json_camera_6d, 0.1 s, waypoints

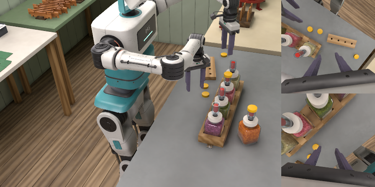R 268 -32 1676, 7 80 60, -96 21 -17, 60. L 446 -228 1757, 8 80 60, -26 -57 78, 60. Base. Camera 1096, -8 -79 -61
{"right": {"position": [0.268, -0.032, 1.676], "rotation": [0.263, 0.567, -0.781, -0.962, 0.212, -0.170], "gripper": 0.060}, "left": {"position": [0.446, -0.228, 1.757], "rotation": [-0.963, 0.215, -0.161, -0.257, -0.566, 0.783], "gripper": 0.060}, "base": [0.000, 0.000, 0.000]}

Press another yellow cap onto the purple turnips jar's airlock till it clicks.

{"right": {"position": [0.320, -0.043, 1.710], "rotation": [0.388, 0.536, -0.750, -0.918, 0.292, -0.267], "gripper": 0.060}, "left": {"position": [0.457, -0.244, 1.831], "rotation": [-0.970, 0.200, -0.139, -0.231, -0.576, 0.784], "gripper": 0.060}, "base": [0.000, 0.000, 0.000]}
